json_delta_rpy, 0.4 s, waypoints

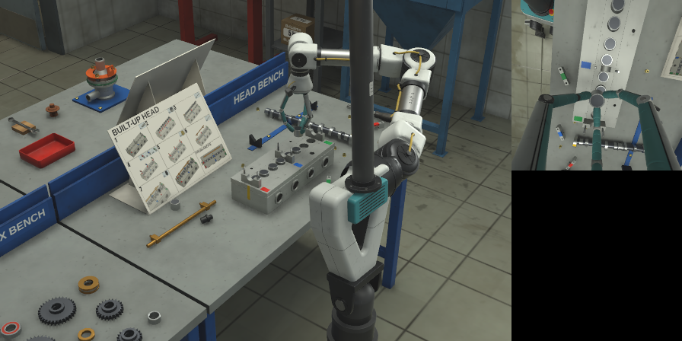R 545 -395 182, -1 1 -100, 97 -25 -1, 26, tips 0 -19 199, 17 10 199, -18 10 199. Base. Camera -820 1219 1388, 58 -60 -54, -72 -69 -2

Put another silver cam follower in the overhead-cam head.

{"arm": {"position": {"x": 18.6, "y": -51.4, "z": -42.0}, "rotation": {"roll": -0.8, "pitch": -0.3, "yaw": -10.0}, "grip": 0.07, "thumb": {"thumb_x": 0.0, "thumb_y": 12.7, "thumb_z": -3.7}, "index": {"index_x": -16.8, "index_y": -9.8, "index_z": -5.9}, "middle": {"middle_x": 16.7, "middle_y": -10.0, "middle_z": -5.9}}, "base": {"forward": 0.0, "left": -0.3, "turn_left": 0.0}}
